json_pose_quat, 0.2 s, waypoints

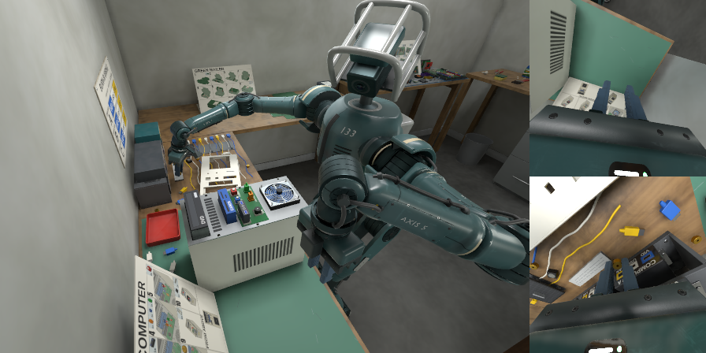R 616 -373 79, 19 -10 -98, 50 87 0, 16. L 400 389 326, 0 0 -100, -14 99 0, 27. Base. Camera 607 616 759, -30 -74 -60, -93 36 2
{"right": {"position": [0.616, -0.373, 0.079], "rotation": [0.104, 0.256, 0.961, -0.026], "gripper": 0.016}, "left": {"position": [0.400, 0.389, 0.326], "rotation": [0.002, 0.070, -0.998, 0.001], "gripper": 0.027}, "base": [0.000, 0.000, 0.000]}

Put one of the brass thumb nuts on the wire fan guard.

{"right": {"position": [0.601, -0.340, 0.119], "rotation": [0.105, 0.209, 0.972, -0.021], "gripper": 0.009}, "left": {"position": [0.400, 0.390, 0.326]}}
